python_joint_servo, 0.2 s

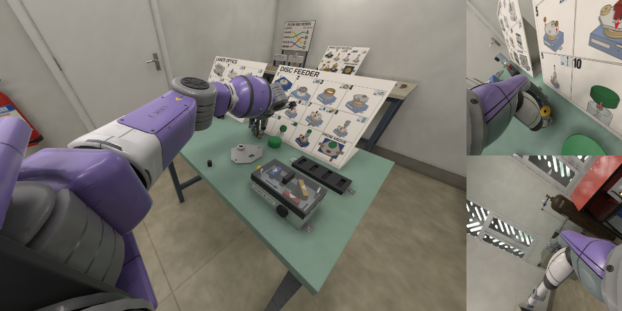R joints 51 118 31 134 -120 75 -6, 454 -298 496, 96 27 5, 28 -95 -11, 96, tips 15 -12 123, 21 106 124, 4 106 125, -13 107 122. L joints 126 44 -106 52 63 -75 86, 663 472 17, 0 0 -100, -34 -94 0, 19, tips 15 -29 124, 24 -62 126, 6 -63 125, -10 -41 59. Torso joints 332. Base. Head 49 37. Camera 169 66 376, 52 60 -61, 76 -65 0
right.servo_j([0.886, 2.052, 0.536, 2.337, -2.103, 1.302, -0.096])
right.gripper.move(0.096)
right.move_thumb(0.015, -0.012, 0.123)
right.move_index(0.021, 0.106, 0.124)
right.move_middle(0.004, 0.106, 0.125)
right.move_ring(-0.013, 0.107, 0.122)
left.servo_j([2.207, 0.759, -1.857, 0.912, 1.100, -1.316, 1.500])
left.gripper.move(0.019)
left.move_thumb(0.015, -0.029, 0.124)
left.move_index(0.024, -0.062, 0.126)
left.move_middle(0.006, -0.063, 0.125)
left.move_ring(-0.010, -0.041, 0.059)
torso.move(0.332)
base.move(0.000, 0.000, 0.000)
head.move(0.863, 0.654)

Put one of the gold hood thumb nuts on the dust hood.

left.servo_j([2.204, 0.759, -1.857, 0.911, 1.099, -1.314, 1.501])
left.gripper.move(0.004)
left.move_thumb(0.017, -0.042, 0.121)
left.move_index(0.022, -0.054, 0.124)
left.move_middle(0.006, -0.058, 0.123)
left.move_ring(-0.010, -0.041, 0.057)
